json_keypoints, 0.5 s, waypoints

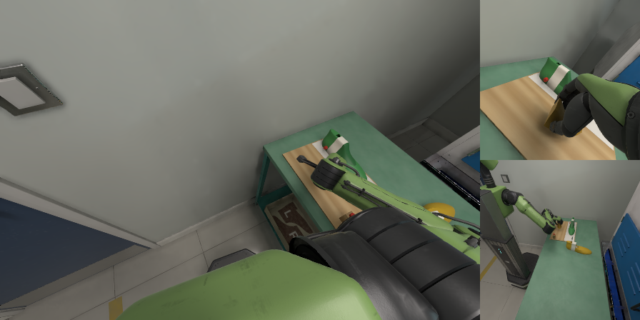R 344 -434 75, 15 -14 -98, 36 -91 19, 32, tips 15 22 124, 24 70 126, 7 70 125, -10 43 56. Base. Camera 119 -22 650, 53 -18 -83, -31 -95 0
{"arm": {"points": [325.7, -416.9, 191.8, 334.7, -410.1, 69.5, 353.8, -457.9, 79.5], "thumb": [15.1, 22.2, 124.2], "index": [24.1, 69.9, 125.7], "middle": [6.5, 69.5, 125.2], "ring": [-10.1, 43.0, 55.6]}, "base": [0.0, 0.0, 0.000]}

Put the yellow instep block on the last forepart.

{"arm": {"points": [323.4, -417.9, 192.2, 335.2, -418.0, 71.3, 348.7, -452.1, 78.4], "thumb": [17.9, 48.5, 116.1], "index": [22.2, 54.9, 121.7], "middle": [5.9, 56.5, 120.2], "ring": [-10.1, 43.0, 55.5]}, "base": [0.0, 0.0, -0.211]}
